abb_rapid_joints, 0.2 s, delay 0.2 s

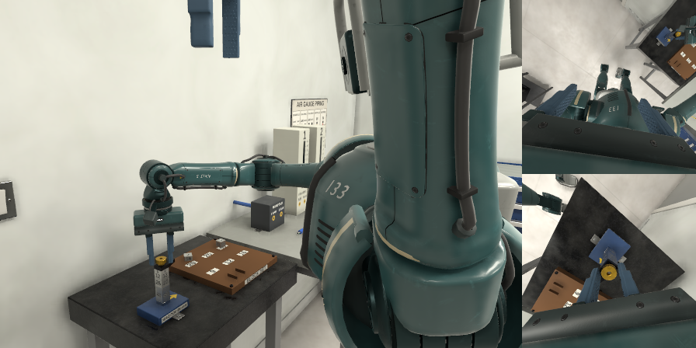R joints 77 43 -74 90 -100 97 -72, 510 -234 992, 0 0 -100, 89 45 0, 32. L joints 170 22 -115 79 -21 115 -124, 264 116 1442, 0 0 -100, 0 -100 0, 110. Torso joints 441. Base. Camera 153 531 1389, 14 -96 -22, -99 -15 1
T_ROB_R: MoveAbsJ [76.7,43.5,-73.7,89.8,-99.7,97.2,-72.1], vmax, fine, tool0;
T_ROB_R: g_MoveTo 32.3;
T_ROB_L: MoveAbsJ [169.5,22.4,-115.1,79.0,-21.0,115.4,-123.8], vmax, fine, tool0;
T_ROB_L: g_MoveTo 110.0;
Set_torso [441.2];
Set_base [0.0,0.0,0.0];

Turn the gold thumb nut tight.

T_ROB_R: MoveAbsJ [76.6,43.5,-73.5,89.9,-99.8,97.2,-70.1], vmax, fine, tool0;
T_ROB_R: g_MoveTo 0.0;
Set_base [-0.1,0.0,0.0];
